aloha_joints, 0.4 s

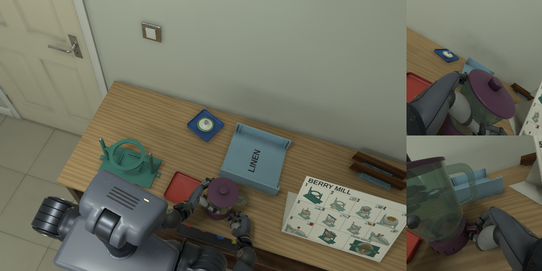R joints -35 21 14 118 58 -32 24, 382 -274 16, 36 67 -65, 89 -46 1, 0, tips 15 43 121, 16 62 123, 6 45 62, -10 43 56, -22 42 51. L joints 9 2 -66 106 -41 -50 128, 411 -198 132, 34 -88 -34, -93 -35 -1, 96, tips 15 21 118, 21 -112 121, 4 -113 121, -12 -114 117, -28 -108 100. Torso joints 785. Base. Camera -96 -194 1399, 51 9 -85, 31 -95 8
[0.158, 0.040, -1.145, 1.847, -0.719, -0.865, 2.226, 1.00, 0.015, 0.021, 0.118, 0.021, -0.112, 0.121, 0.004, -0.113, 0.121, -0.012, -0.114, 0.117, -0.028, -0.108, 0.100, -0.617, 0.369, 0.240, 2.056, 1.004, -0.557, 0.421, 0.00, 0.015, 0.043, 0.121, 0.016, 0.062, 0.123, 0.006, 0.045, 0.062, -0.010, 0.043, 0.056, -0.022, 0.042, 0.051, 0.785, 0.000, 0.000, 0.000]

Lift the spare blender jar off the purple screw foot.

[0.160, 0.038, -1.146, 1.844, -0.720, -0.867, 2.228, 0.95, 0.016, -0.028, 0.123, 0.020, -0.084, 0.126, 0.004, -0.098, 0.124, -0.012, -0.108, 0.121, -0.029, -0.105, 0.102, -0.616, 0.369, 0.241, 2.056, 1.003, -0.560, 0.424, 0.00, 0.025, 0.078, 0.098, 0.031, 0.009, 0.080, 0.006, 0.044, 0.063, -0.010, 0.042, 0.056, -0.022, 0.042, 0.051, 0.785, 0.000, 0.000, 0.000]
